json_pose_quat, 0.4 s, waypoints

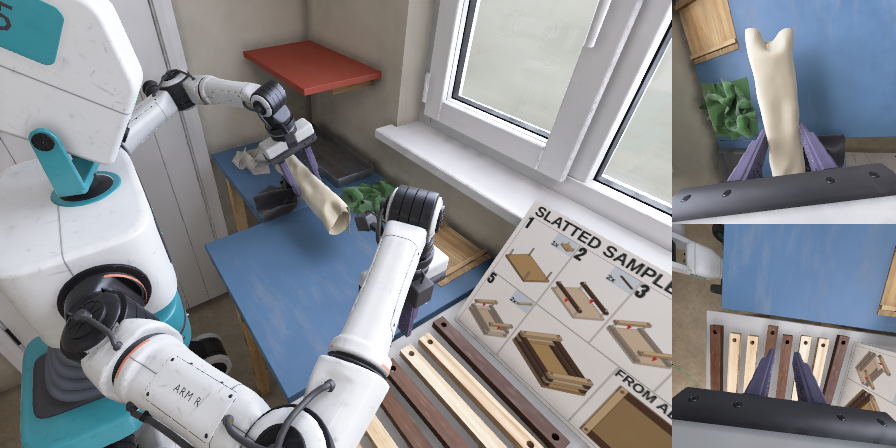R 429 -372 898, 0 0 -100, 100 1 0, 32. L 524 124 891, 30 0 -95, -95 0 -30, 54. Base. Camera 147 -648 1452, 40 66 -63, 85 -52 -1
{"right": {"position": [0.429, -0.372, 0.898], "rotation": [0.001, -0.704, -0.711, -0.001], "gripper": 0.032}, "left": {"position": [0.524, 0.124, 0.891], "rotation": [0.106, -0.697, 0.701, -0.107], "gripper": 0.054}, "base": [0.000, 0.000, 0.000]}

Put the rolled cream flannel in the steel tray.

{"right": {"position": [0.429, -0.371, 0.898], "rotation": [0.000, -0.704, -0.711, -0.001]}, "left": {"position": [0.532, 0.188, 0.894], "rotation": [0.139, -0.694, 0.693, -0.137], "gripper": 0.049}}
